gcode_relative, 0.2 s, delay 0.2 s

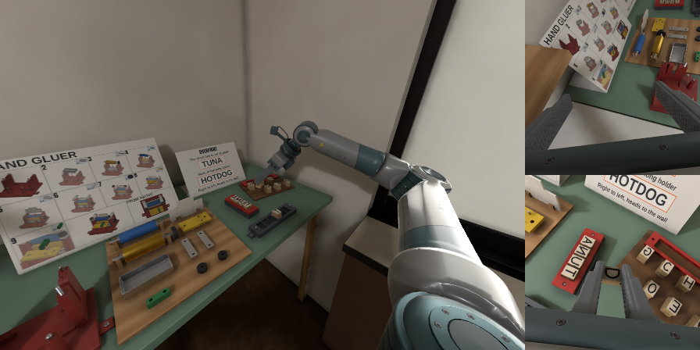R 641 -442 113, 57 29 -77, 45 -89 0, 27. L 610 371 324, 42 -61 -67, -86 -50 -7, 128. Base. Head -38 25. Camera 127 -57 436, 71 -55 -43, -61 -79 0

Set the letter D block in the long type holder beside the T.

T1 G91 G1 X-13.5 Y4.5 Z0.3 A-0.1 B0.2 C-13.1 S0.0
T2 G91 G1 X0.3 Y0.3 Z-0.3
